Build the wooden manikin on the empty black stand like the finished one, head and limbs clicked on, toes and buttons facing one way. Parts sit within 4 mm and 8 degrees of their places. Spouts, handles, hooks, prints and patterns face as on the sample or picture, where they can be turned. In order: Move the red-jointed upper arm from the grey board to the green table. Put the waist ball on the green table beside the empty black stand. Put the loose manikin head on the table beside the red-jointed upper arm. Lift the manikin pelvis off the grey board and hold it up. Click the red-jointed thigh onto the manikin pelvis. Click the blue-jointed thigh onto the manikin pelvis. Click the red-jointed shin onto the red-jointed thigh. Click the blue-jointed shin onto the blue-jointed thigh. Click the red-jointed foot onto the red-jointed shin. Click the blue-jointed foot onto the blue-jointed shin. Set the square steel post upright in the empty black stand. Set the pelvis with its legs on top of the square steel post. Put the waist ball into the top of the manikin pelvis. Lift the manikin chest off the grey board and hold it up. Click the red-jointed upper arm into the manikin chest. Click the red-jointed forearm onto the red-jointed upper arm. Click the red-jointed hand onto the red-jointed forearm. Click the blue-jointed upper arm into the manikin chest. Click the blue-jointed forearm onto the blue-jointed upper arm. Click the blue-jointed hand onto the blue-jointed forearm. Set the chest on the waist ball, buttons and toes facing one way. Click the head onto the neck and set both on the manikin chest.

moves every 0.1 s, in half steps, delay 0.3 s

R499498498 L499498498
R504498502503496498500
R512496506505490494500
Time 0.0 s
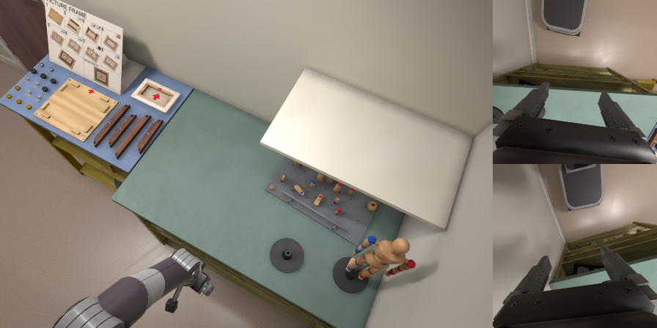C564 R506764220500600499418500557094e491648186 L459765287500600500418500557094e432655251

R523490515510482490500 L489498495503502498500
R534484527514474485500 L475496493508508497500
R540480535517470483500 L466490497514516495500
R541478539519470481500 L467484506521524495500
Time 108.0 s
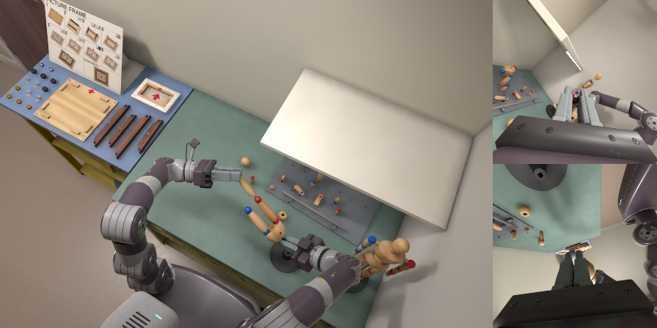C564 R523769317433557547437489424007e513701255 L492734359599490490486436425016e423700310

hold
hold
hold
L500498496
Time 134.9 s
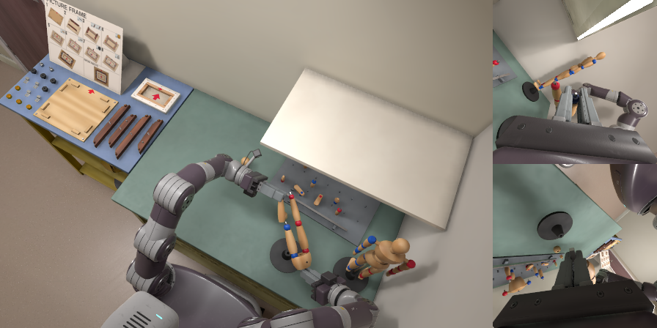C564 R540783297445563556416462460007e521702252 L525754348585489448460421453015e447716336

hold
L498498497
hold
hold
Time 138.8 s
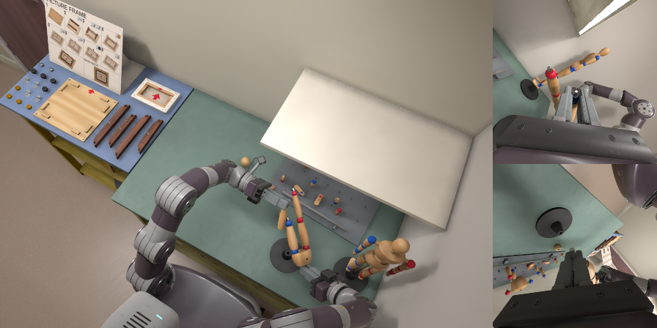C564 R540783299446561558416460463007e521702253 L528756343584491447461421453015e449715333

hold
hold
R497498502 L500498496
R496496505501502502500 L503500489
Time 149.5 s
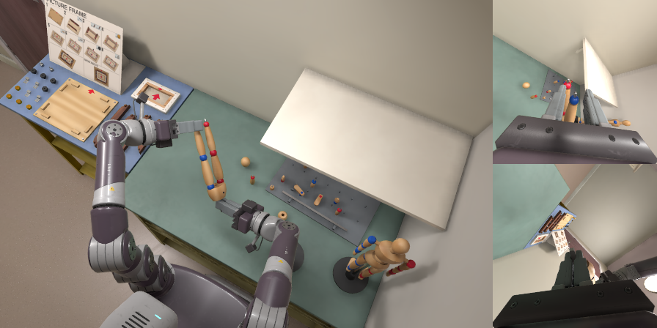C564 R474750342417524550446444437007e506700256 L462706384582540541556430456034e420698294

R502466508502500503500 L436492437501502497500
R504438516502498503500 L457518433499504491500
R504408523505498504500 L504548451499506482500
R507390524505498504500 L550570487496508481500
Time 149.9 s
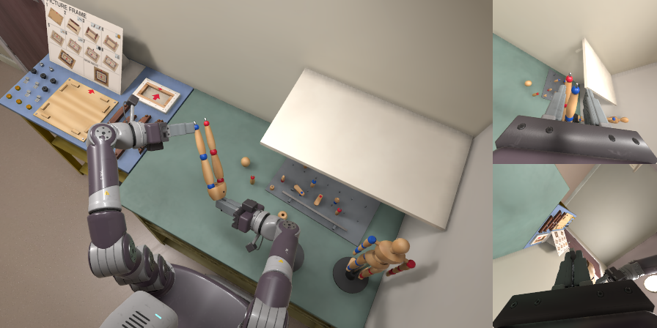C564 R474748342416524549446444437007e506700256 L455704379582540541556430456034e421698291

R505382518 L573576515494506485500
R503382510502498503500 L581576529493502492500
R500380500503498501500 L584574530
R498382492 L585572527497498502500
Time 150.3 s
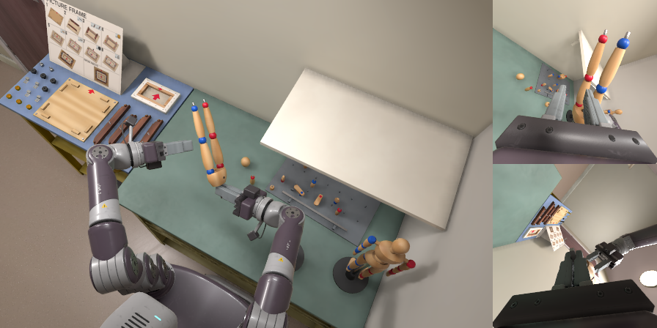C564 R475729347415522548449443436007e505699255 L457715372588530537545423454034e423698284

R497382483503500501500 L587574524497496506500
R496388477503502501500 L589576518497496511500
R496400472500504500500 L589578514499498514500
R495422475500504500500 L587576508500498516500
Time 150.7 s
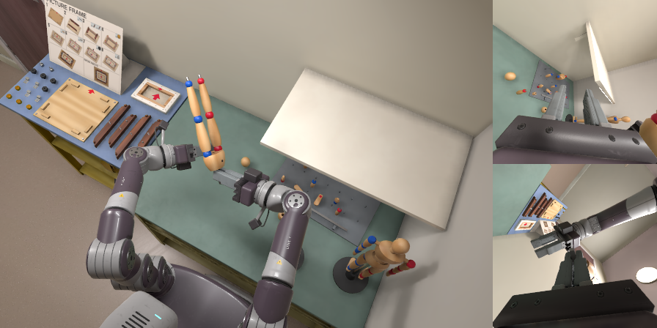C564 R475705347415523548449444435007e505698254 L475730379588530536544421457034e420698290

R496448481 L590578504502498520500
R497472488 L590576499504498523500
L588578493507498524500
L587576487509498525500
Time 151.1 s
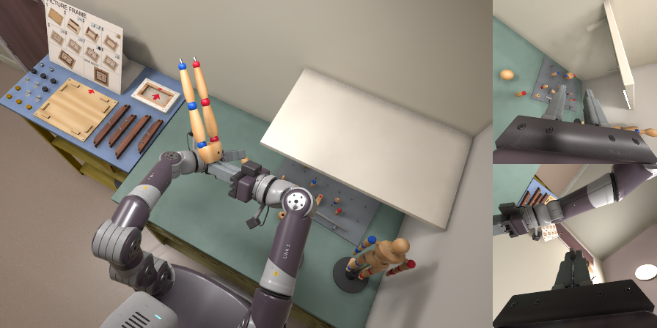C564 R474687343417524550446444437007e504698253 L493746382584539538553426459034e422698299

L587574482510498526500
L588574477512500530500
L586574474513500531500
L586570469516500532500
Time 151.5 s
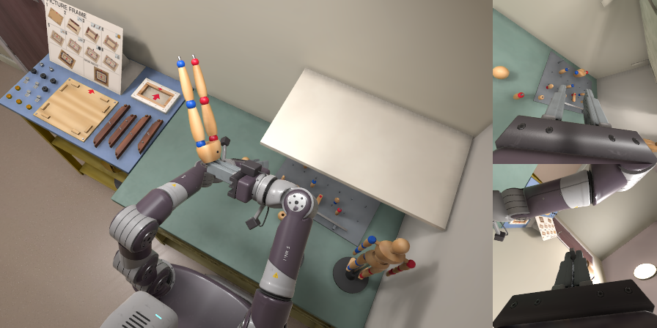C564 R474685342416524549447444437007e504698252 L514764380574553541567440456034e433701309

L586566465519502533500
L586562460520502535497
L585560458517502534500
L587560455517502534500
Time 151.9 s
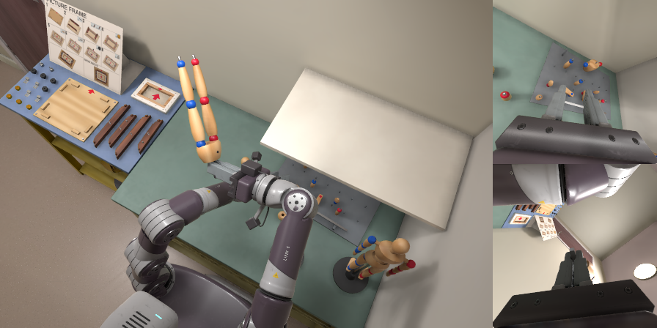C564 R474685342416524549447444437007e504698252 L532780375561564547578462451034e449706313

L587556459516502532500
L582550467513502527500
L574544481507504521500
L557530495505504513500
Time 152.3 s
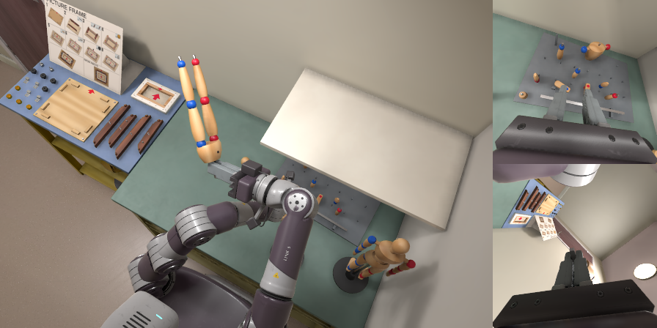C564 R475685342416524549447444437007e504698252 L547791367546571554584486447031e463713313

L536518507503502505500
L517508509
L506502506
L501498502500500500500
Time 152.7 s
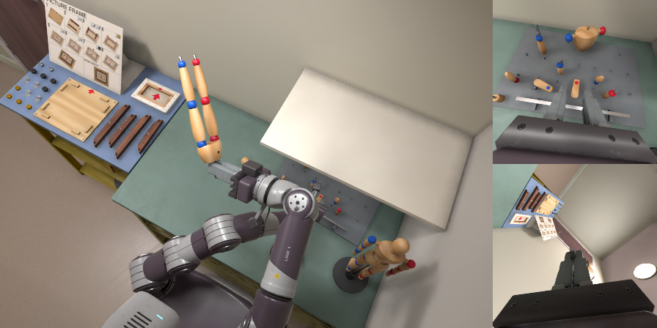C564 R475685342416524549447444437007e504698252 L561800364536574556584500445031e479727312

hold
hold
hold
hold
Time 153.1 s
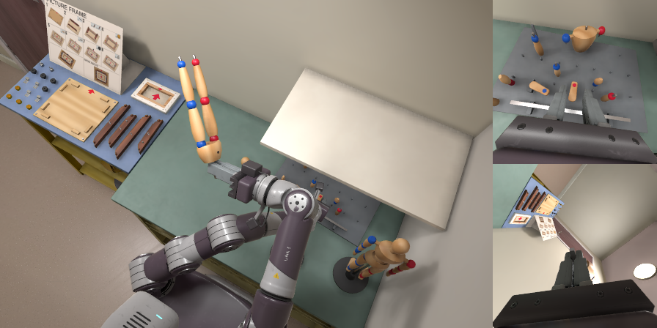C564 R475685342416524549447444437007e504698252 L563801365536574557584501445031e482730313

hold
R495496499 L496496500
R493496500
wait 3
L504510507
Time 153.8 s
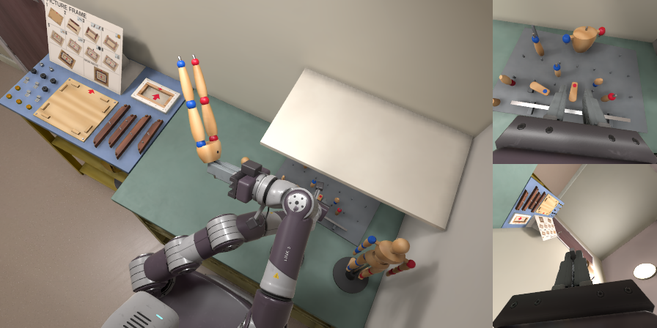C564 R474685342416524549447444437007e504698252 L562801365536574557584501445031e481729313

L510524517499502498500
L514532524
L516532523
L515530522
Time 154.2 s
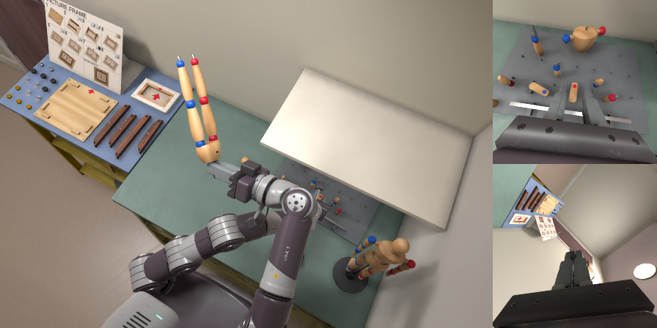C564 R474685342416524549447444437007e504698252 L563802366536574556584501445031e482730313

L511526519
L509518516
L506512510
L503506505
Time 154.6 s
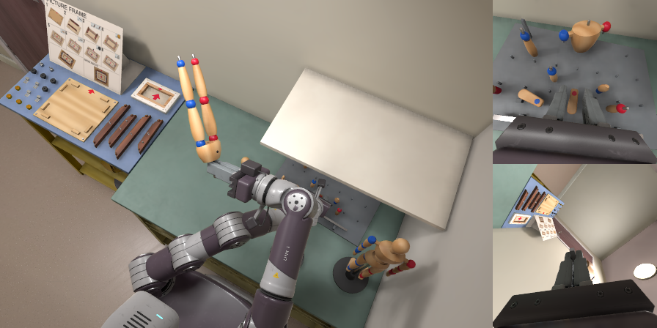C564 R474685342416524549447444437007e504698252 L567809371537574556583500445031e485737317

hold
hold
L496498498500502500468
hold
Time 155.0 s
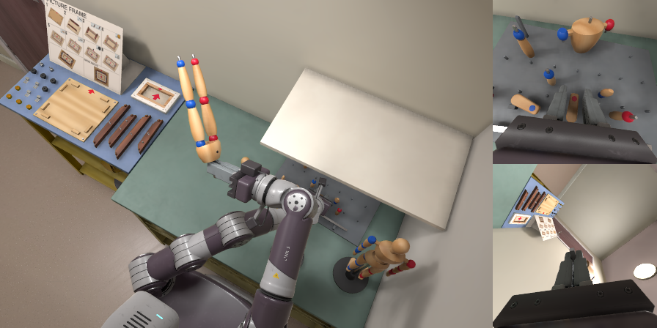C564 R474685342416524549447444437007e504698252 L568812374537574556583500445031e487741319

hold
hold
L498494501
L498484501
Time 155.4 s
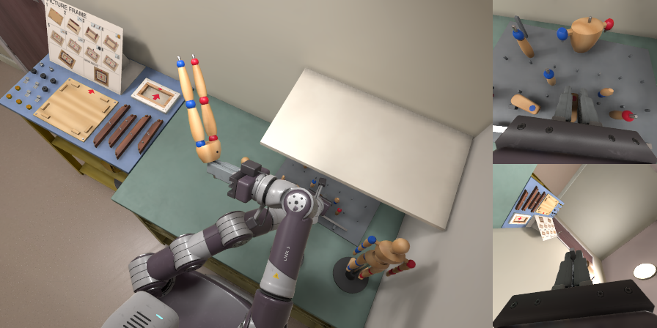C564 R474685342416524549447444437007e504698252 L568812373537574555583500444016e487741319

L497472499
L499462498
L499458498
L499464498
L497472499
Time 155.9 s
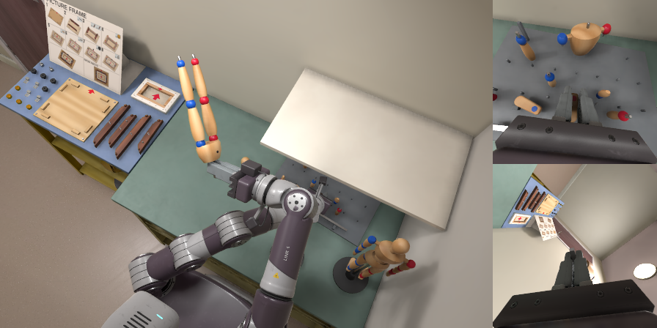C564 R474685342416524549447444437007e504698252 L568808374538574555583500444016e486740318

L497484499
hold
hold
hold
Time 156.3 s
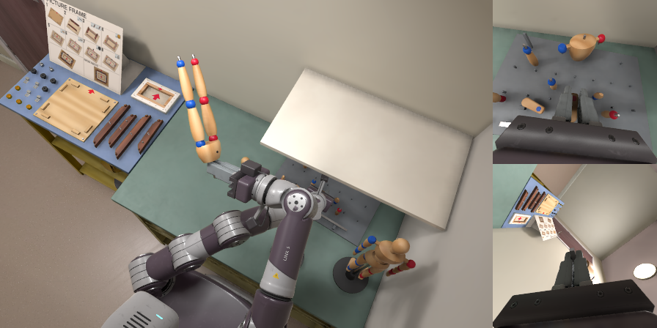C564 R474685342416524549447444437007e504698252 L568802373538574555583500444016e485737318

hold
L485484502501498497500
L466468506500498496500
L439454519498496489500
L417450532497492483500
L404448537494490478500
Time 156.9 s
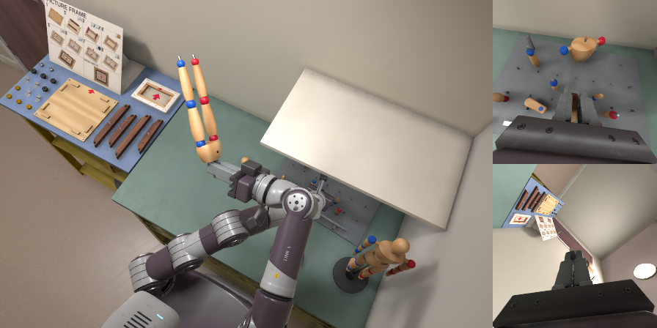C564 R474685342416524549447444437007e504698252 L566800374538574556583499445016e484736318

L398452535493490476500
L396456532489492472500
L395462526483492471500
L394468517479490471500
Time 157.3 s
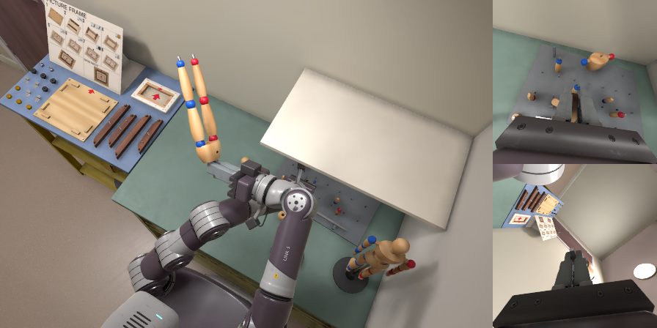C564 R474685342416524549447444437007e504698252 L550790380545569556585487449016e471721319

R499498498502502499500 L397470509476490470500
R510498497503502494500 L402476498474492471500
R523504496505504485500 L409480490471492473500
R540524502509506476500 L415484484467492475500
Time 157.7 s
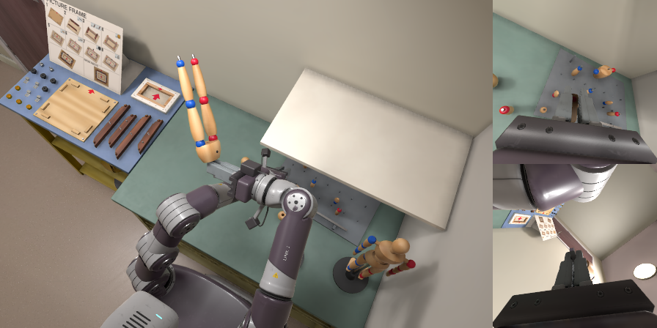C564 R474685342417524550446444437007e504698252 L526781386557564551582460459015e449707318

R553548509512508468500 L420486481467492475500
R563566513513508463500 L424486477468492477500
R564574512512508461500 L429486474467492479500
R565582509510504462500 L432484470464492481500
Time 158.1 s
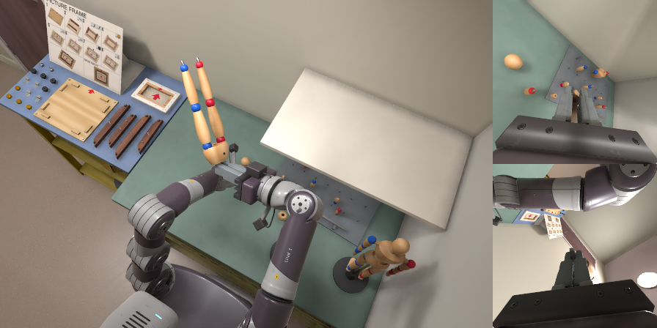C564 R482690343423534554436457436007e505698252 L508777383567562541573437474015e435702314

R565586504508502461500 L435484468464492481500
R565590502505498460500 L438486469463492484500
R565594497505496460500 L441486469462492485500
R561596493503492461500 L444486470463490487500
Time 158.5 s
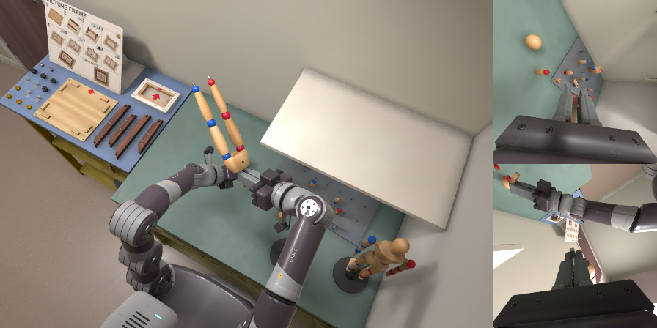C564 R495706345436548559426480436007e504698251 L494775377574560530564423494015e427699309

R559598487503490461500 L445484469463490487500
R554596481501488462500 L448484470462490490500
R552594477500486463500 L451484471460490491500
R548594475498482464500 L452484472461490492500
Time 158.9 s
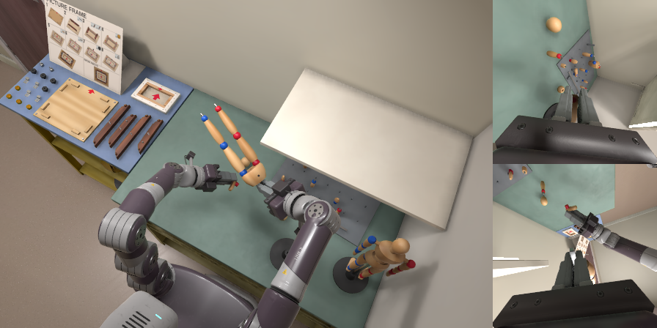C564 R508727344448563557428502431007e505698251 L482772371579558520555419520015e423698305

R545596474499480466500 L451482475462490494500
R538592474498478469500 L453482479461490497500
R534590471498476469500 L454480480461488497500
R529580474498476473500 L457480485461488500500
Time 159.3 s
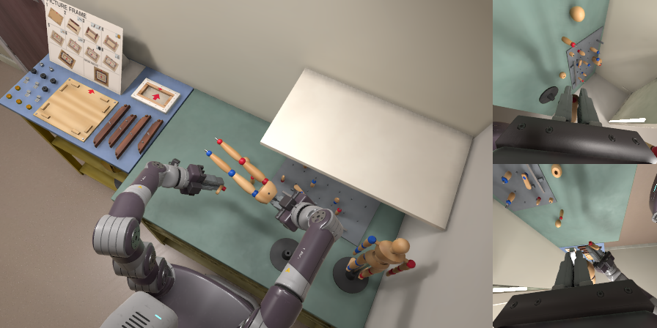C564 R517744339457574551438517423007e505698251 L473769365581557511548423542015e421698302

R523568480499480478500 L460480491462488501500
R515548489498486485500 L461478497463486503500
R507528496500490493500 L468476505464486505500
R502512496 L485474513466486506500
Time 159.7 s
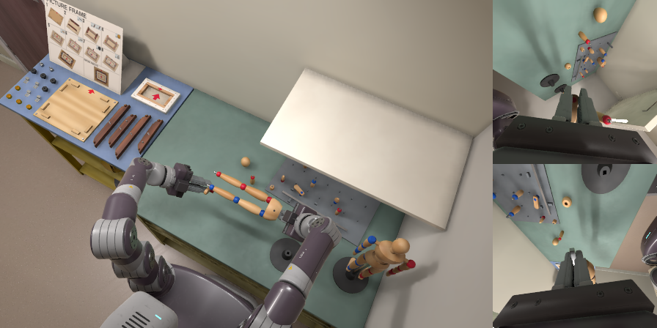C564 R524762334465583544457527414007e506699253 L464765362582558502543438566015e420698301

L501476522472488507500
R499498498500500500500 L516482521482492505500
R499496498 L521488513
L515492505
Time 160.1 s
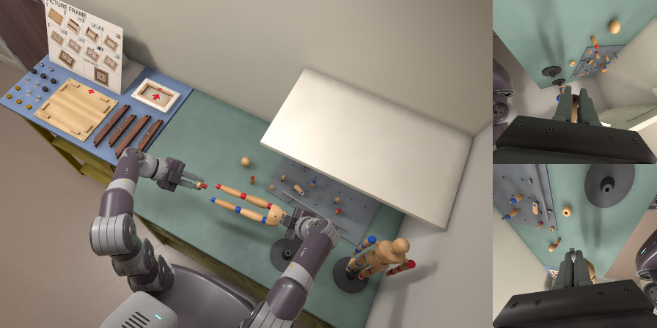C564 R526768333468585541464529411007e507699254 L459761363580560495537458583015e419698303

hold
hold
hold
hold
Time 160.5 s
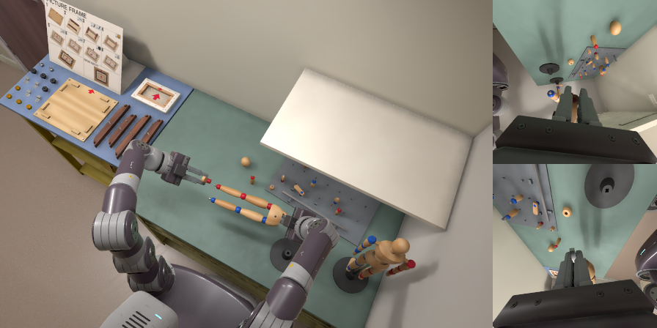C564 R526768333468585541464529411007e507699254 L462759366579561494536463586015e420698306

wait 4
R502498499 L501500497
R503498498
hold
hold
L499500498
L499500498498500501500
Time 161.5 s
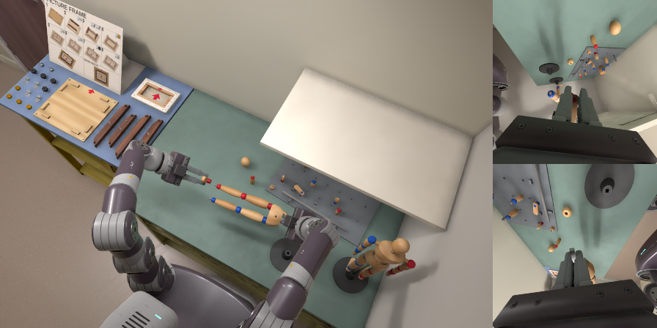C564 R526768333468585541464529411007e507699255 L462759366579561494535463586015e420698306

L501506497498498504500
L502512496500496507500
L504514495500494507500
L504510495500494507500
hold
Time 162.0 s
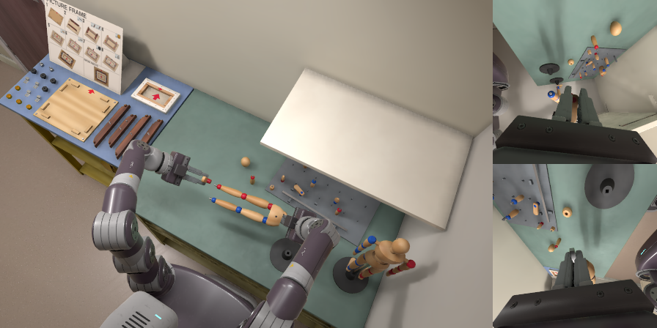C564 R526768333468585541464529411007e507699255 L462760366578562494535464586015e420698306

hold
hold
L498498497
L500498496501502502500
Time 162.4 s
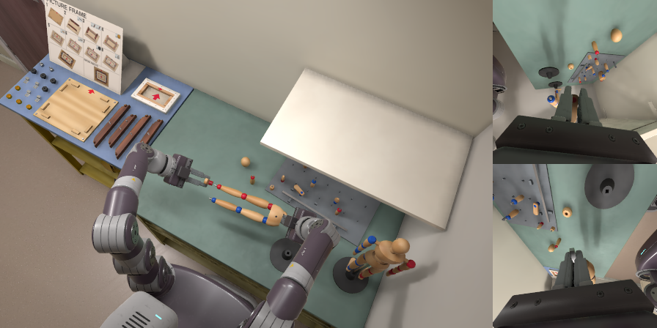C564 R526768333468585541464529411007e507699255 L463762365576565496534466588015e420698304

L501500495
L506500494
L512498493
L515498494
L510498494
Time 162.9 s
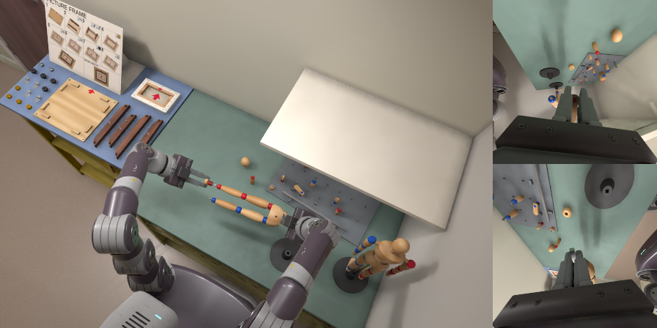C564 R526768333468585541464529411007e507699255 L463762365575566496535466587015e420698304

L507498496
L502498496502500499500
hold
hold
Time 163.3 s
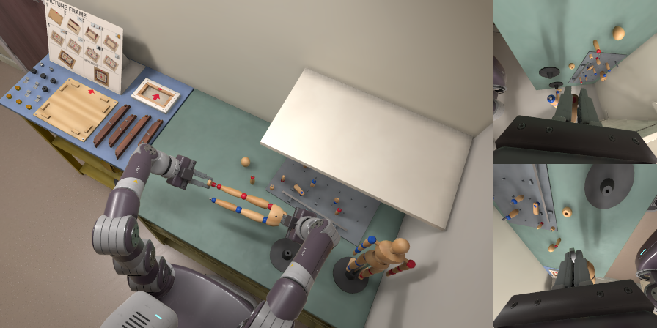C564 R526768333468585541464529411007e507699255 L466762364575566496535466587015e420698303

hold
R497498499501500502500 L503500498
R496498500 L507500496
R494498501501498502500 L509500495
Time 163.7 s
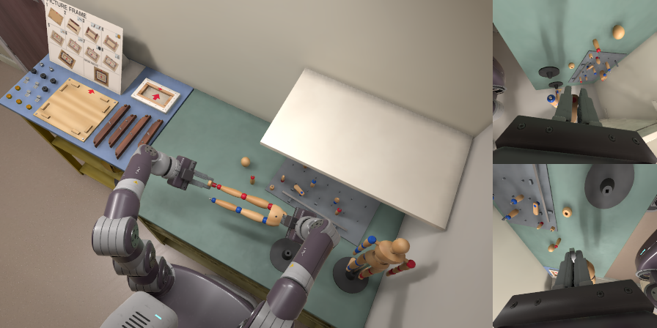C564 R526768333468585541464529411007e507699255 L466762363575566496535465587015e420698302

R491498501502496503500 L510500494499500498500
R489498502 L510502494
L510502494499502498500
hold
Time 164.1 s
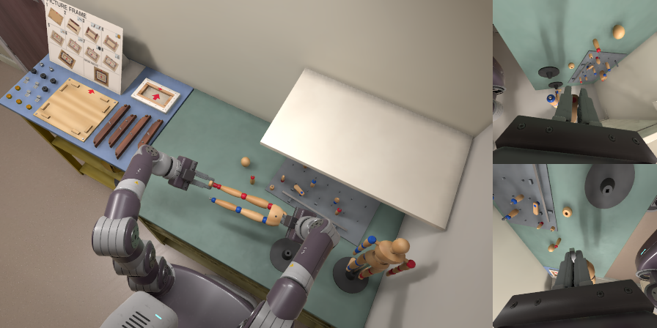C564 R526768333468585541465529411007e507699255 L467762363575566496535465587015e421698302

hold
hold
R491498501 L507500496
R494498501501498502500 L502500496
R497496499501500502500 L499498498500500500500
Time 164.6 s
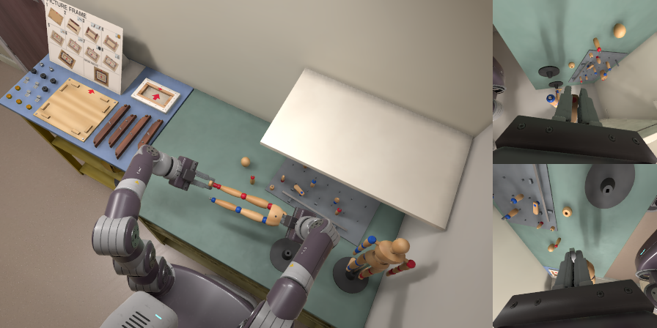C564 R526768333468585541465529411007e507699255 L467762363575566496535466587015e421698302

R501496497501502502500 L497498499
L496498500
R503498498500502500500 L494498501501500502500
hold
R505496497
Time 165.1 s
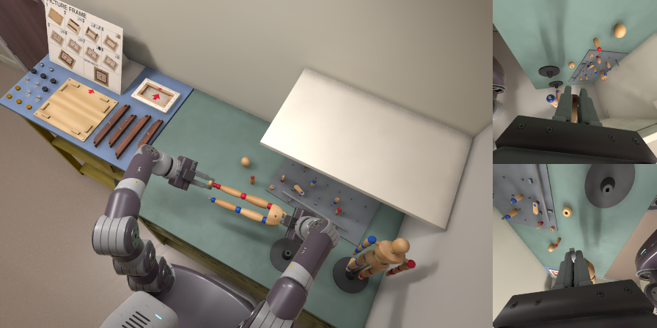C564 R526768333468585541464529411007e507699255 L467762363576565495535466587015e421698303

hold
hold
L495498499501500502517
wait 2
L497498499500500500500
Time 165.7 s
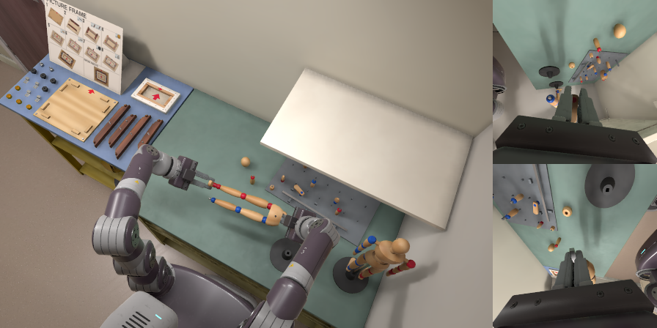C564 R526768334468585541464529411007e507699255 L467762363575566495535466587015e421698303

R500500496 L497496499
R504508486 L484484500
R510520473 L471470498502498499500
R517536453 L479456496507494492500
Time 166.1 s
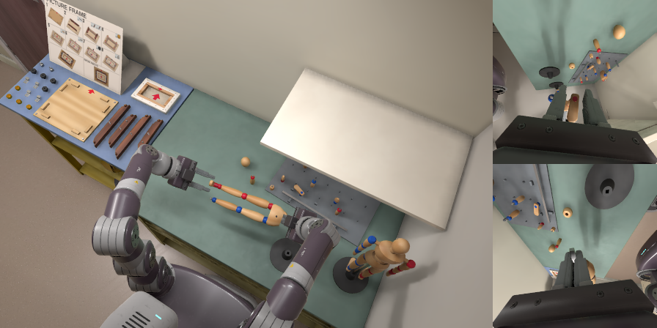C564 R526768333468585541464529412007e507699254 L466762363575566496535466587032e420698303

R518548439 L501448495513490483500
R515550438e497494490 L536450511517484477500e500500472
R513546446e500492496 L563458533517480474500
R509534463e501496497 L578464552516478472500
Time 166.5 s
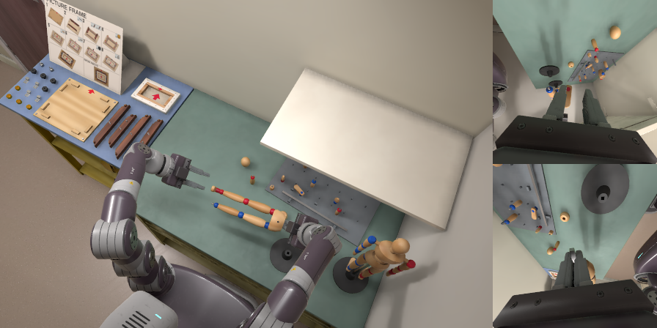C564 R529774327468585542464530412007e506700252 L462756363578563500531462587032e420698297

R503520477e499498498 L580466560515474473500
R500508488 L575470563510470473500
L574474564507468475500
L571482563500466477500
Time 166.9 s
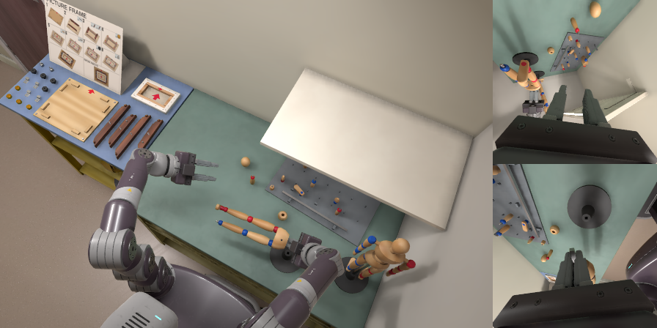C564 R531782317468585542464530412007e506699251 L476747371586547518511448585032e420697296

L569492560495464480500
L565506553489464485500
L561518546484464488500
L558532536480466493500
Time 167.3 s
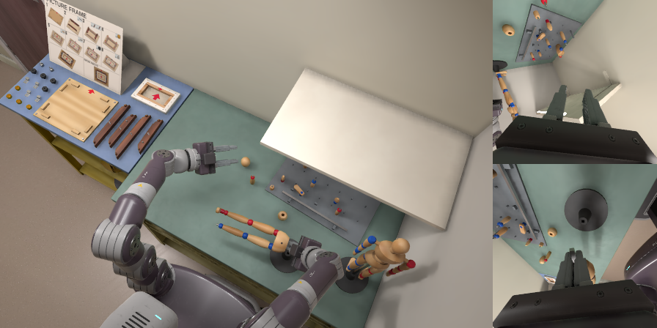C564 R531783316468585541464530412007e506698251 L489743383587534536487446583032e422698300

L556544525476468498500
L555556515473470502500
L552564502472472504500
L550572490470474508500
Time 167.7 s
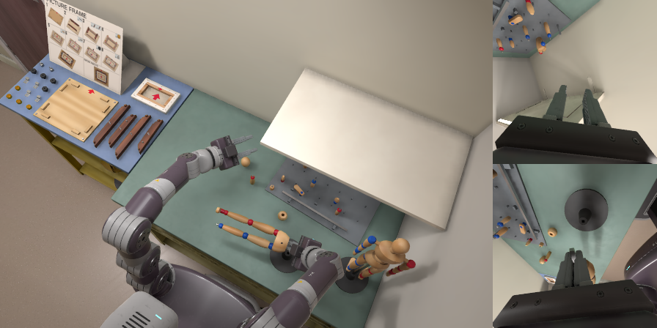C564 R531783316468585541464530412007e506698251 L502746393579531553462457582032e427699307

L549574481469478511500
L543568475472484511500
L534558471475490509500
L529552470477490508534
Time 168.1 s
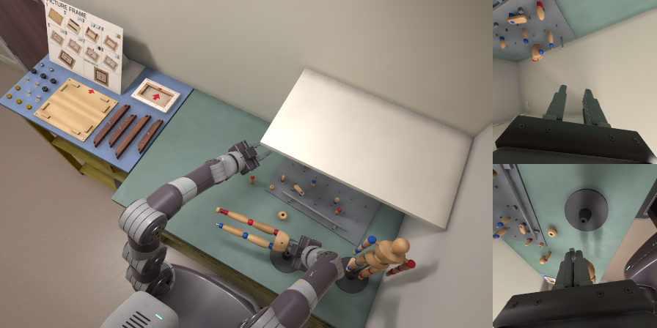C564 R531783316468585541464529412007e506698251 L513759394567545560447472580032e435701312

L535562461476490511500
L543574450471492514500
L551582441468492516500
L555584439466494517500
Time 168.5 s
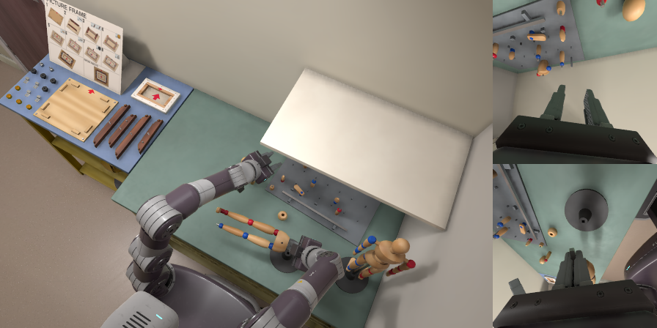C564 R531783316468585541464529412007e506698251 L521772389557561556441483579052e444704315

L554578450470498515500
L552570466475500512500
L539552487483502507500
L523532503
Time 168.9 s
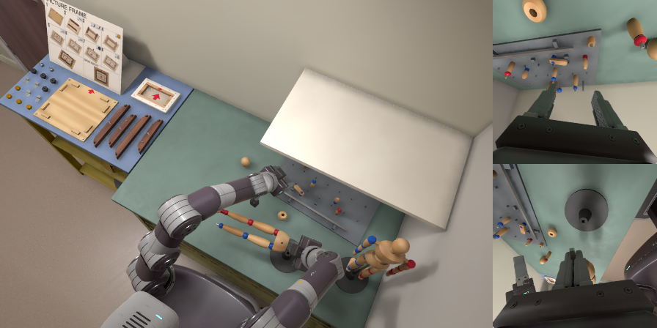C564 R531783316468585541464529412007e506698251 L532788378546577543437494578066e456710318

L508512507
hold
hold
hold
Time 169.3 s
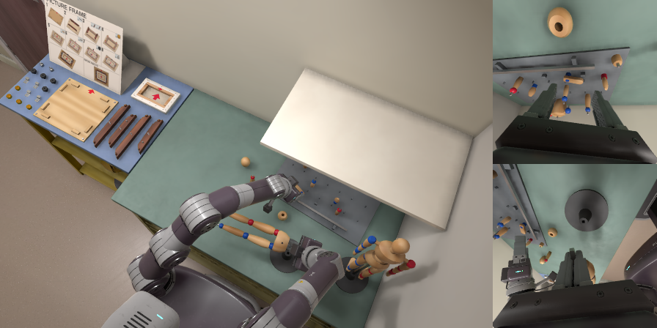C564 R531783316468585541464529412007e506698251 L541800375541585533438500579066e465718323

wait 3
R496496500
L497496499
hold
hold
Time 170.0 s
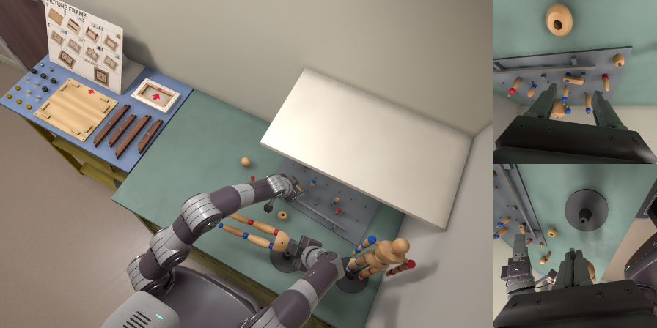C564 R531783316468585541464529412007e506698251 L541801375541585533438500579066e466718323

hold
L504512502500498500500
L513526506500496500500
L518538508500494500500
L518538508
